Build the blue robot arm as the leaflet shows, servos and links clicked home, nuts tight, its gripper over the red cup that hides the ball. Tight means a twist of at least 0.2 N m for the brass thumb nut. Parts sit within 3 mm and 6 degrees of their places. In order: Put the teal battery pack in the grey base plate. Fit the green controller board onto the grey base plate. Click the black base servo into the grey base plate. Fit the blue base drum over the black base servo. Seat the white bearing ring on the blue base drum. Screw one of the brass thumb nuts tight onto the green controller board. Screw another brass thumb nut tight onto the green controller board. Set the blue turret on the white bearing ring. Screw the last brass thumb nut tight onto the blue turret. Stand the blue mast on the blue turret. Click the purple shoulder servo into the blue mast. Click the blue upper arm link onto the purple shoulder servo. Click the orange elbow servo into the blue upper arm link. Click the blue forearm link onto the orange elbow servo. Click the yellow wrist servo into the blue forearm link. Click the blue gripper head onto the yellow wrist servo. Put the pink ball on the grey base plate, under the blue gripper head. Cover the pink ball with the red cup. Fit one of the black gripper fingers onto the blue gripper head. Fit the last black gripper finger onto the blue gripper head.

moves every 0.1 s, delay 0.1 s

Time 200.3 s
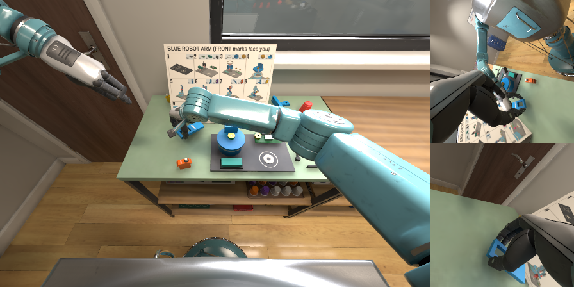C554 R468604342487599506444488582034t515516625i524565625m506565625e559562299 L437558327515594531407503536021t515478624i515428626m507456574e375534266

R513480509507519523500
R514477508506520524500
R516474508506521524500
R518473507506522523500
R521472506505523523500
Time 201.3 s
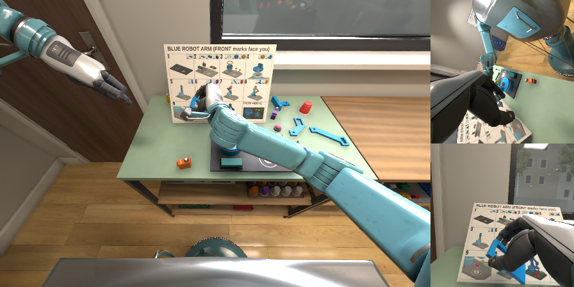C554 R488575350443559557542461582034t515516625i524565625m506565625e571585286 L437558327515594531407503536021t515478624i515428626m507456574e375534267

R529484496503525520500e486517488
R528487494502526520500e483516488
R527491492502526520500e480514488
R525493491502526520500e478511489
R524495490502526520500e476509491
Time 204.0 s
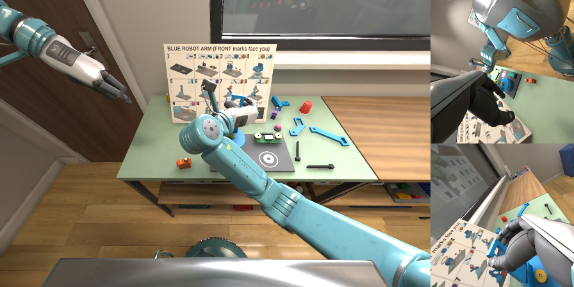C554 R519571342500527596598520495034t515516625i524565625m506565625e544598271 L437558327515594531407503536021t515478624i515428626m507456574e375534266

R502502499
R502501499500500499500
R500501497502500498500e506500502
R497502495505500496500e509500502
R495503493508500494500e510501501
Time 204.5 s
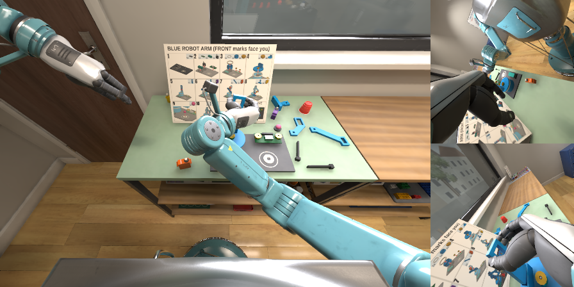C554 R520571341500525597598518495034t515516625i524565625m506565625e547598271 L437558327515594531407503536021t515478624i515428626m507456574e375534266

R494504492510500493500e510502500
R494505492510500493500e509502499
R494505493509500494500e508502499
R495504494507500495500e505501499
R497503496505500496500
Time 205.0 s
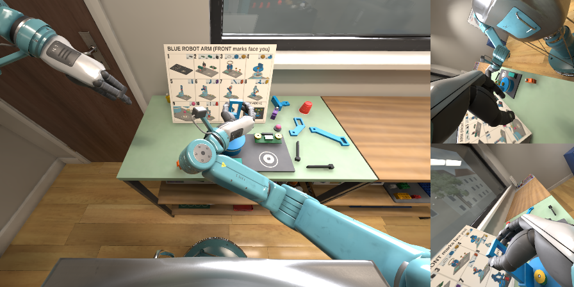C554 R517573337502508600600507497034t515516625i524565625m506565625e551599271 L437558327515594531407503536021t515478624i515428626m507456574e375534266

R498501498
R499501499501500500500
hold
R500500500
R500500500
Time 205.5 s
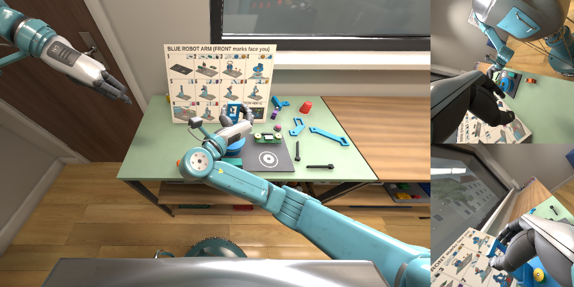C554 R516574336502504600600505497034t515516625i524564625m506565625e551599270 L437558327515594531407503536021t515478624i515428626m507456574e375534266

R500504500
R500508500
R500510500
R500509500e500505493
R500506500e500505494
Re500502497
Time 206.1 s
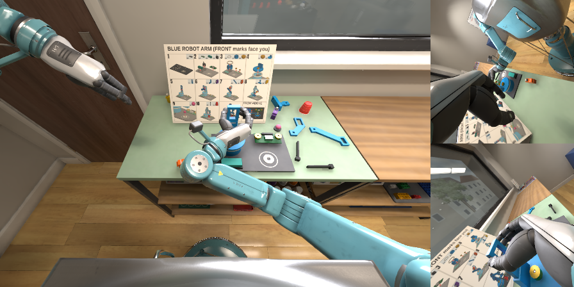C554 R516578336502504600600505497034t515516625i524564625m506565625e552601268 L437558327515594531407503536021t515478624i515428626m507456574e375534266

hold
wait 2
Rt502526494i499488496m499488495
Rt501510499i499495499m500495499
Rt500499500i500501500m500501500
Rt500499500
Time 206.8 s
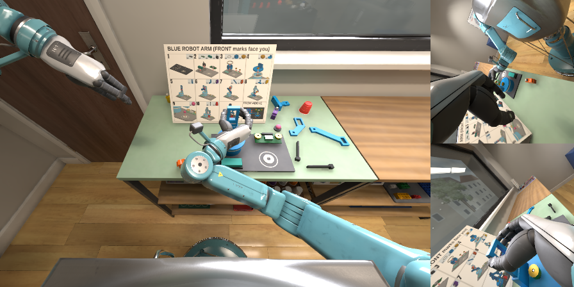C554 R516578336502504600600505497036t515514625i524565626m506566626e552601268 L437558327515594531407503536021t515478624i515428626m507456574e375534266

R500499495t500499500i500502500m500502500
R500498488t500499500i500502500m500502500
R500493480500499499500t500497500i500506500m500506500
R500484477t500493500i500514500m500513500e497505491
R501466479499499497500t500497500e490502495
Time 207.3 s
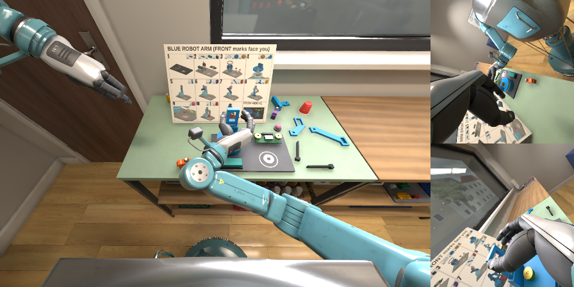C554 R516574329501504600600504499048t515510625i524573626m506574626e552603265 L437558327515594531407503536021t515478624i515428626m507456574e375534266

R503450485498499494500t500501499m500507499e486495505
R507449496497497490500t500504499e493488517
R510455506495496487500t500503500e503484525
R511460511494495485500e508481528
R509464511495495486500e509481527
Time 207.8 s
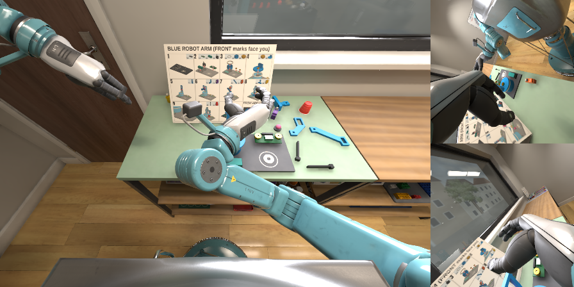C554 R520551328497513599599485505054t515512624i524581626m506581625e550597274 L437558327515594531407503536021t515478624i515428626m507456574e375534266

R505477506497497491500
R502491502499499496500
hold
hold
B501500500
B509499500
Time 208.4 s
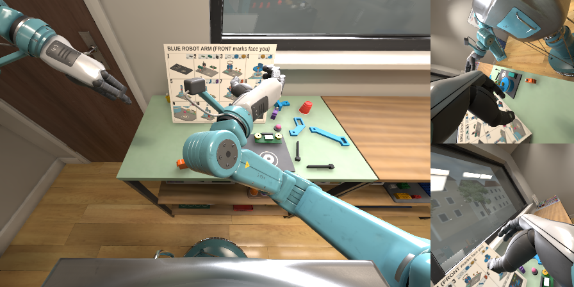C554 R521545329495516599597477508053t515512624i524581626m506581625e551593278 L437558327515594531407503536021t515478624i515428626m507456574e375534267

B523498501
B532498501
L500502504499500500500 B531498500
B519499500
hold
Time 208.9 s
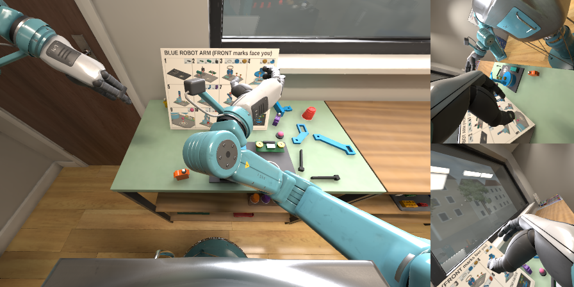C554 R521545329495516599597477508053t515512624i524581626m506581625e551593278 L437558327515594530407503536021t515478624i515428626m507456574e375534266

hold
hold
hold
hold
L500500499
